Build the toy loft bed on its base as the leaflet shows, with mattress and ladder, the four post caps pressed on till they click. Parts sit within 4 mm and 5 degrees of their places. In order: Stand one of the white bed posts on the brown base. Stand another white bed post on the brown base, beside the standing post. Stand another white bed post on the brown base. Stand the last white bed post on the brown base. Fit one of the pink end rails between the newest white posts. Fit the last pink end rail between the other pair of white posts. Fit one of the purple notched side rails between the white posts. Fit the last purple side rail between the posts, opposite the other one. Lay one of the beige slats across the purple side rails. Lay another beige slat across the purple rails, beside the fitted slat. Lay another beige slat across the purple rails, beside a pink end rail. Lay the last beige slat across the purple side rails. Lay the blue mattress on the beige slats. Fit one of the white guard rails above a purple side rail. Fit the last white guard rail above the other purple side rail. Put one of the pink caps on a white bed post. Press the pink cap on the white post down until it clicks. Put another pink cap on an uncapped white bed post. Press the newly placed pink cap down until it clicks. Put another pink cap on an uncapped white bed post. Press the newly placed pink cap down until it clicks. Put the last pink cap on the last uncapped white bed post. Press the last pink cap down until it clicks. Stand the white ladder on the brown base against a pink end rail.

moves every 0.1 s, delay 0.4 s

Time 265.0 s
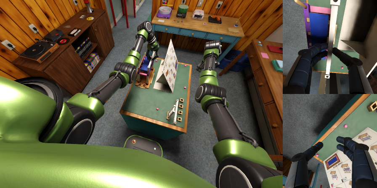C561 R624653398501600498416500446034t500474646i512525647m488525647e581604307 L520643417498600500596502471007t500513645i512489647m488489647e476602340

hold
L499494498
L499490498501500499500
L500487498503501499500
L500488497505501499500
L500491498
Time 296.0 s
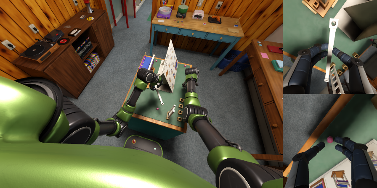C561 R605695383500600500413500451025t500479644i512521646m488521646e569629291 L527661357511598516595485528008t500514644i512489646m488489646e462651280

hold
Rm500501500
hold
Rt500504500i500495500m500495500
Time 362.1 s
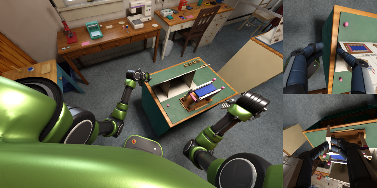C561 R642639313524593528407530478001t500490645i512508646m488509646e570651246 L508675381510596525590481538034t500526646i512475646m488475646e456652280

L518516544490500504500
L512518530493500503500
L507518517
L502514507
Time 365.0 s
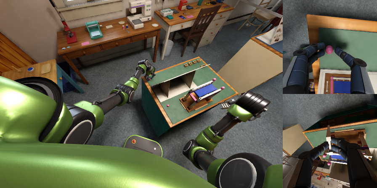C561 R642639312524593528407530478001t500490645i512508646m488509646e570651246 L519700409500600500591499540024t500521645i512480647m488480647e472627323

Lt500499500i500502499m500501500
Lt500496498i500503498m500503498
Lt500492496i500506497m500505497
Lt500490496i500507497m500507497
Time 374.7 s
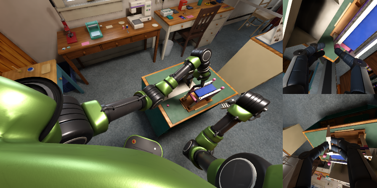C561 R641639312524593528407530478001t500490645i512508646m488509646e570651246 L589645352496600504581506441024t500520644i512479647m488480647e511612309

Lt500508504
Lt500510505
Lt500511505
Lt500512505
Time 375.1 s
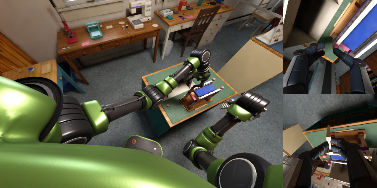C560 R642639313524593528407530478001t500490645i512508646m488509646e570651247 L589646352497600504581505441020t500516643i512479647m488480647e511612310

Lt500512505
L497509499t500513505
L497502499
L500498497500500502500t500513504
L505497494499500501500
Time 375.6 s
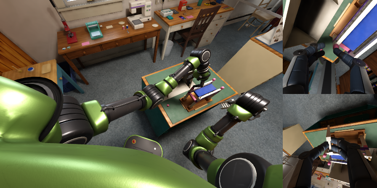C560 R642639313524593528407530478001t500490645i512508646m488509646e570651247 L590645352497600504581504441021t500517644i512479647m488480647e511612310

L509500490499500499500
Rt500508497i500491497 L511506488498500498500t500504500
L509511490498500497500t500495498
L505515493t500492497
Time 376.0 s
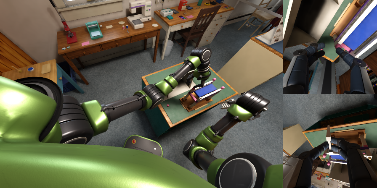C561 R642639313524593528407530478001t500490645i512508646m488509646e570651246 L589644352497600503581505441029t500526648i512479647m488480647e511611310

L501514497499500498500t500493498
L500509499t500496499
Lt500498499
hold
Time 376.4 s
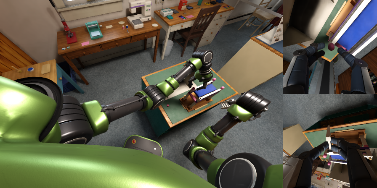C561 R641638312524593528407530478001t500490645i512508647m488509646e569651246 L593646348498600501581502441031t500528648i512479647m488480647e512611308

Lt500494500i500505500m500505500
Lt500495500
Lt500495500i500505500m500505500
Lt500495500i500505500m500505500
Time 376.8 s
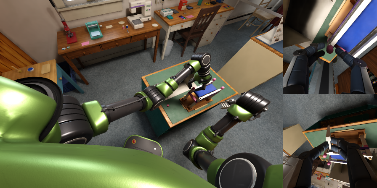C561 R641639312524593528407530478001t500490645i512508647m488509646e569651246 L593650348500600500581500441026t500522646i512479647m488480647e511612308

Lt500495500i500505500m500505500
Lt500499500i500506500m500505500
Li500501500m500502500
Lt500495498i500503498m500502499
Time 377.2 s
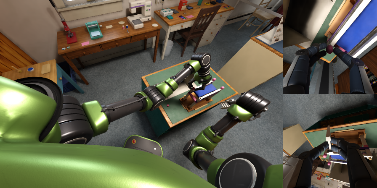C561 R641639312524593528407530478001t500490645i512508647m488509646e569651246 L593650348500600500581500441015t500517646i512484647m488485647e511612308

Lt500490496i500505497m500504498
Lt500488495i500508497m500506497
Li500508497m500507497
L498499499
Lt500491497
hold
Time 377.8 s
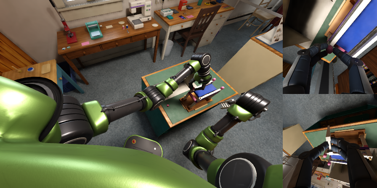C561 R641639312524593528407530478001t500490645i512508647m488509646e569651246 L593650348500600500581500441010t500515645i512487647m488488647e511612308

hold
L499497499
L499495499
L499494499
hold
L498497499
hold
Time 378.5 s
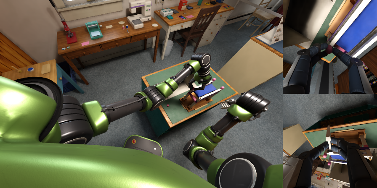C561 R641639312524593528407530478001t500490645i512508647m488509646e569651246 L593650348500600500581500441009t500513645i512487647m488488646e511613308

hold
L498501499
L498503499t500493498i500506498m500505498
L498503499t500498499i500502499m500502499
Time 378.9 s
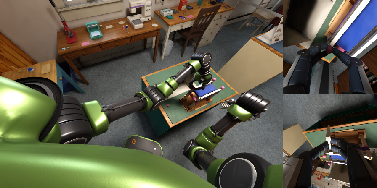C561 R641639312524593528407530478001t500490645i512508647m488509646e569651246 L593649348500600500581500441009t500513645i512487647m488488646e511612308

Lt500501500i500499500m500499500
Lt500502500i500498500m500498500
Lt500503500i500497500m500497500
Lt500504500i500496500m500496500
Lt500506500i500495500m500494500
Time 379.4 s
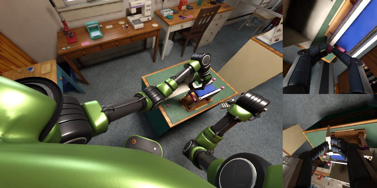C561 R641639312524593528407530478001t500490645i512508647m488509646e569651246 L593650348500600500581500441010t500514645i512486647m488488646e511613308

Lt500504500
hold
hold
hold
hold
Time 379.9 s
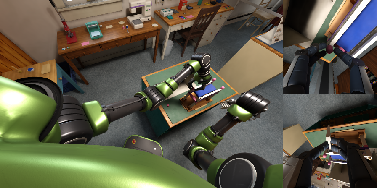C561 R641639312524593528407530478001t500490645i512508647m488509646e569651246 L593650348500600500581500441020t500519645i512482647m488483647e511613308

L499489500
L499478500t500504500i500496500m500496500
L497471498500498500500t500505500i500495500m500495500
L493473494500495501500
L487483487500490502500
L481496481500485503500
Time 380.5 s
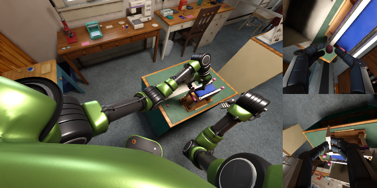C561 R641639312524593528407530478001t500490645i512508647m488509646e569651246 L593649348500600500581500441024t500521645i512480647m488480647e511612308

L473513476500479503500
L468525474500475503500
L464538477500472501500
Ri500491495m500494498 L463546482501471499500
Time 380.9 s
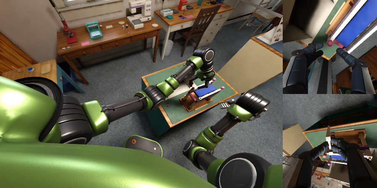C561 R641639312524593528407530478001t500490645i512508647m488509646e569651246 L592641347499600500584501445034t500526645i512475647m488475647e511612307

L462552489501472498500
L461554494501472497500
L461554497501472497500
L461553499501473498500
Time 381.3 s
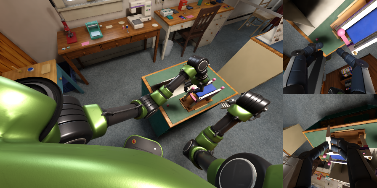C561 R641639312524593528407530478001t500490645i512508647m488509646e569651246 L582647339496600499595504470034t500526645i512475647m488475647e503627299

L463552499501475499500
L467550500501478499500
L475543500500484500500
Ri500492497 L484534500500490500500
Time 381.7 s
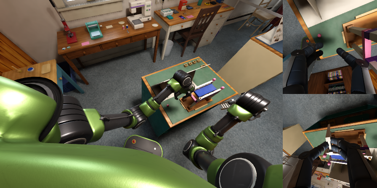C561 R642639312524593528407530478001t500490645i512508646m488510646e570651246 L570666336499600499600501503034t500526645i512475647m488475647e487641289

L492520499500495500500
hold
L498502499
hold
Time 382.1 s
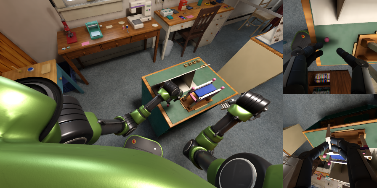C561 R642639312524593528407530478001t500490645i512508646m488510646e570651246 L560681336501600500596500527034t500526645i512475647m488475647e475648281

hold
hold
hold
L499509499t500499500i500502500m500501500
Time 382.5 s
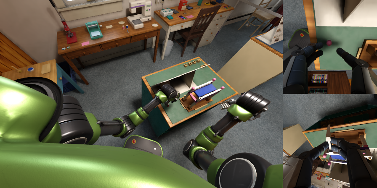C561 R642639312524593528407530478002t500490645i512508646m488510646e570651246 L557688336501600500594500534034t500526645i512475647m488475647e473649279

L499518498501500500500t500496499i500504499m500503499
L499525497t500497500m500503500
L499526498t500498500m500502500
L499524499t500495499i500504499m500504499
L499521499t500499500i500501500m500501500
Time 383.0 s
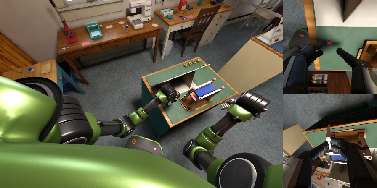C561 R642639312524593528407530478002t500490645i512508646m488510646e570651246 L557689336500600500594500533033t500526645i512475647m488475647e472649279

L499513499t500496499i500503500m500503500
Lt500500501i500500501m500500501
L499501500t500496499i500503499m500503499
Lt500502501i500499500m500499500
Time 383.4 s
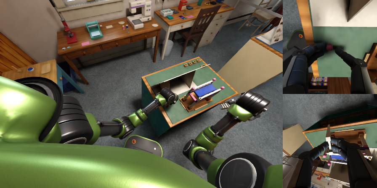C561 R642639312524593528407530478002t500490645i512508646m488510646e570651246 L557698336500600500594500533025t500521645i512480646m488479646e471650278

hold
Li500498501m500499501
Lt500496501i500504501m500504501
hold
Lt500495500i500505500m500505500
Lt500494500i500506500m500506500
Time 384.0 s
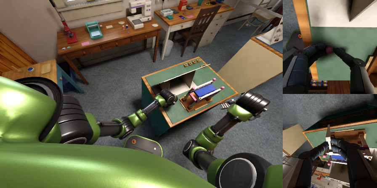C561 R642639312524593528407530478002t500490645i512508646m488510646e570651246 L557701336500600500594499533023t500520645i512480646m488480646e471650278

Lt500494500i500506500m500506500
Lt500494500i500506500m500506500
Lt500497499i500502499m500502499
Lt500493496i500505497m500504497
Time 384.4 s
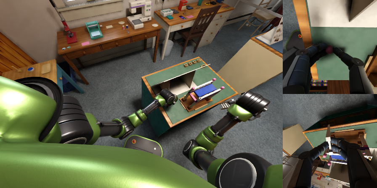C561 R642639312524593528407530478002t500490645i512508646m488510646e570651246 L557701336501600500594499534015t500516646i512484647m488484647e471650278

Lt500489494i500508496m500507496
Lt500489495
L499495499
L499486499i500508497
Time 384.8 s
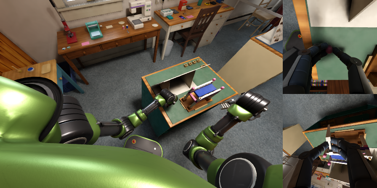C561 R642639312524593528407530478002t500490645i512508646m488510646e570651246 L557700336501600501594499534011t500514647i512487648m488487647e471650278

L499478499500500500500i500509497
L499474499
L499479499
L499487500
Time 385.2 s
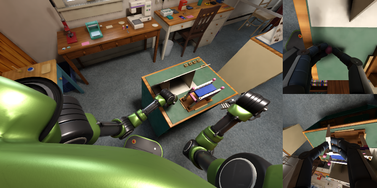C561 R642639312524593528407530478002t500490645i512508646m488510646e570651246 L557700336500600500594500533008t500513645i512487647m488488646e471650278

hold
hold
hold
hold
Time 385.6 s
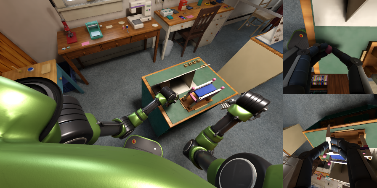C561 R642639312524593528407530478002t500490645i512508646m488510646e570651246 L557693336500600500594499533008t500513645i512487647m488488646e471650278

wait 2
L501488500500501500500
L505476500500502500500
L515463500499504500500
L524455500499507500500
L533450500499510501500
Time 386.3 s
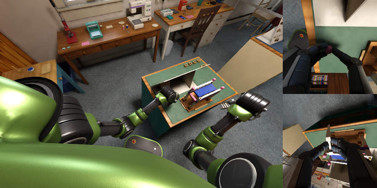C561 R642639312524593528407530478002t500490645i512508646m488510646e570651246 L557692336500600500594500533009t500513645i512487647m488488646e472649279

Ri500493497m500493497 L538448499499512501500
L540447496500513501500
L539446495501513501500
L539447492502513501500
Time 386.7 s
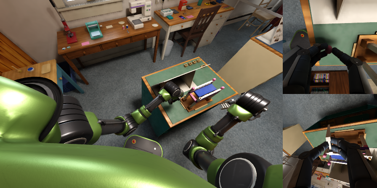C561 R642639312524593528407530478002t500490645i512508646m488510646e570651246 L563680336500600500596500528009t500513645i512487647m488488646e477647282

L540447491502513500500
L542449489501513499500
L543452488500512499500
L542459488499511499500
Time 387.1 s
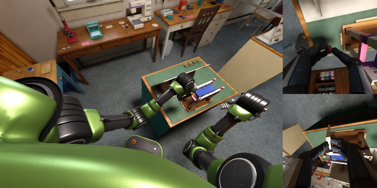C561 R642639312524593528407530478002t500490645i512508646m488509646e570651246 L576662335498600500599501514009t500513645i512487647m488488646e490640289

L539468489499509499500
L530483491499507498500
L521497493499505498500
L511504496t500491497i500510496m500506499
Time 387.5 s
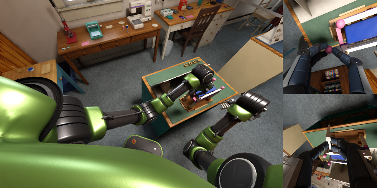C561 R641639312524593528407530478002t500490645i512508646m488509646e569651246 L591646332499600501600501499009t500513645i512487647m488488646e504629293

hold
hold
hold
hold
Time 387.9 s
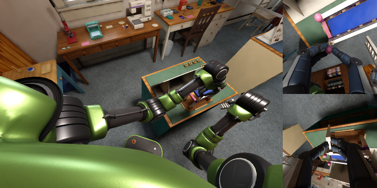C561 R641639312524593528407530478002t500490645i512508646m488509646e569651246 L601641329500600500600500491009t500513645i512487647m488487646e513620294

hold
hold
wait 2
L499504499
L499509499500501501500
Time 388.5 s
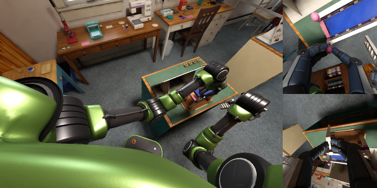C561 R641639312524593528407530478002t500490645i512508646m488509646e569651246 L602642329500600500600500490009t500513645i512487647m488488647e513620294

L499512499
L499512499
L499511499
L499509499
L499507499
L499506499
